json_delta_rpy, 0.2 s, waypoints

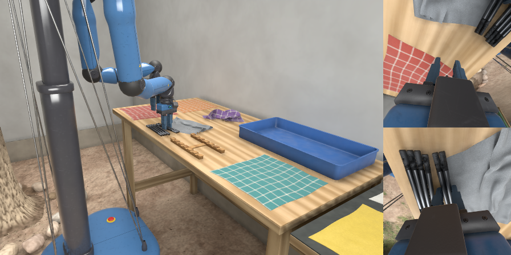R 375 12 15, -1 0 -100, 98 18 -1, 23. L 398 182 71, 0 1 -100, -94 -34 -1, 33. Base. Camera -265 -1200 478, 52 79 -32, 84 -54 1

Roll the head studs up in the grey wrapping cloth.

{"right": {"position": {"x": 0.1, "y": 0.0, "z": 8.7}, "grip": 0.00}, "base": {"forward": 0.1, "left": 0.1, "turn_left": 0.0}}
